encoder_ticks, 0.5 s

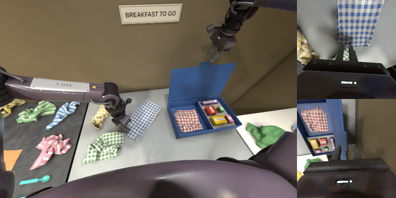R joints -38 144 28 70 -70 42 21, 590 -415 379, 17 0 -99, 98 3 17, 34. L joints 102 28 -122 112 -62 0 127, 403 103 88, 0 0 -100, -70 -71 0, 16. Torso joints 763. Base. Head -8 52. Camera 131 -12 667, 61 -8 -79, -14 -99 0
1619,3682,2365,2842,1250,2524,2285,34,3203,2362,662,3320,1345,2047,3488,16,763,0,0,2048,1957,2638

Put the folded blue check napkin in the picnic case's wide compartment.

1804,3565,2337,3096,1213,2448,2370,34,3204,2363,662,3319,1345,2048,3486,16,763,0,0,2048,1957,2638
